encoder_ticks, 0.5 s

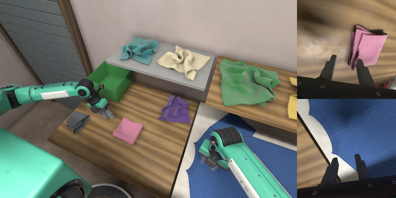R joints 65 85 -80 120 -100 79 -129, 425 -456 139, -1 -1 -100, -26 -97 2, 36. L joints 47 41 -65 114 70 -75 63, 484 84 85, 0 -42 -91, 0 -91 42, 44. Torso joints 689. Base. Camera 119 -328 808, 60 27 -75, 41 -91 -1
2782,3019,1139,3417,908,2942,580,36,2581,2511,1307,3346,2841,1200,2767,44,689,0,0,2048

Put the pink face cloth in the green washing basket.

2783,3019,1139,3417,909,2943,580,36,2675,2363,1228,3301,2778,1040,2901,47,688,0,0,2048
